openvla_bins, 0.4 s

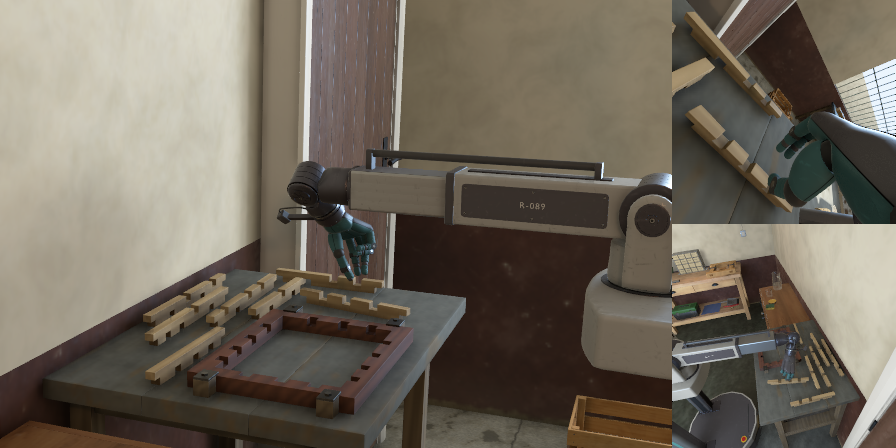R 39 98 1997, 26 97 5, 50 -17 85, 31, tips 15 25 122, 23 71 123, 6 70 123, -9 31 78, -18 32 70. Base. Camera 614, 3 -98 -22

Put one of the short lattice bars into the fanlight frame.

133 150 126 127 128 127 84 128 128 128 128 128 128 128 128 128 128 128 128 128 128 128 128 128 128
